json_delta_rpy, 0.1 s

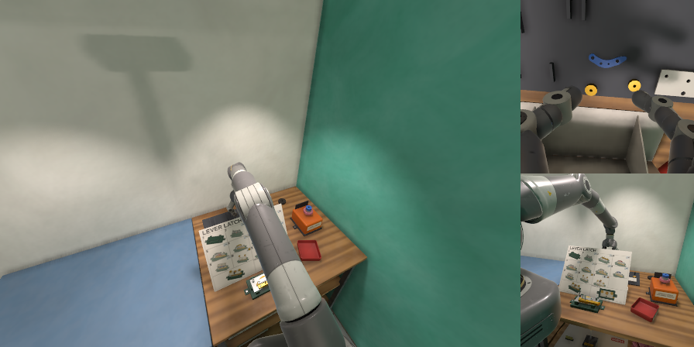R 773 144 137, -2 -1 -100, 32 -95 0, 59, tips 0 -42 176, 30 125 157, 0 40 178, -30 125 157. Base. Camera 28 144 906, 82 -13 -56, -15 -99 0

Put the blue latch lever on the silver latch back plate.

{"arm": {"position": {"x": 4.0, "y": 0.4, "z": -20.2}, "rotation": {"roll": 0.5, "pitch": -0.1, "yaw": 0.6}}}
